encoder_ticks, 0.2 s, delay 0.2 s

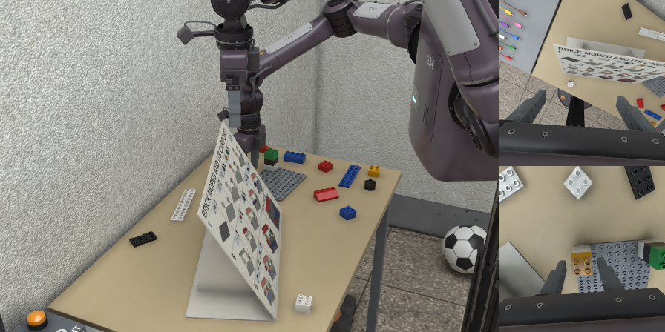R joints 80 64 -110 77 -61 1 -45, 468 -449 68, 0 0 -100, -51 -86 0, 49. L joints 152 -4 -138 90 -35 62 -172, 484 -11 446, 0 0 -100, 0 -100 0, 110. Torso joints 875. Base. Camera 442 1041 902, 1 -87 -48, -100 -1 -1
2956,2774,801,2929,1357,2064,1540,49,3781,2006,479,3074,1650,2752,91,110,875,0,0,2048

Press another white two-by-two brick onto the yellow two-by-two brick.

3023,2855,838,3084,1258,2026,1587,49,3782,2007,479,3076,1650,2751,91,110,876,0,0,2048
